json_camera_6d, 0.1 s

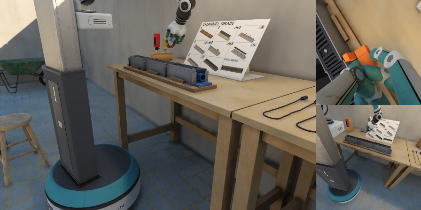R 80 -362 1246, -28 62 73, 41 77 -49, 18, tips 0 29 98, 16 -5 150, 5 -10 115, -6 -9 116, -16 -5 150. Base. Camera 1100, -1 -94 -34
{"arm": {"position": [0.080, -0.362, 1.246], "rotation": [0.866, -0.164, 0.472, 0.413, 0.767, -0.491], "gripper": 0.018, "thumb": [0.000, 0.029, 0.098], "index": [0.016, -0.005, 0.150], "middle": [0.005, -0.010, 0.115], "ring": [-0.006, -0.009, 0.116], "little": [-0.016, -0.005, 0.150]}, "base": [0.000, 0.000, 0.000]}

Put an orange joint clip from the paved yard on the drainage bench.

{"arm": {"position": [0.092, -0.354, 1.294], "rotation": [0.871, -0.167, 0.462, 0.400, 0.788, -0.469], "gripper": 0.018, "thumb": [0.000, 0.028, 0.099], "index": [0.008, -0.004, 0.147], "middle": [-0.004, -0.012, 0.106], "ring": [0.003, -0.010, 0.108], "little": [-0.008, -0.004, 0.147]}, "base": [0.000, 0.000, 0.000]}
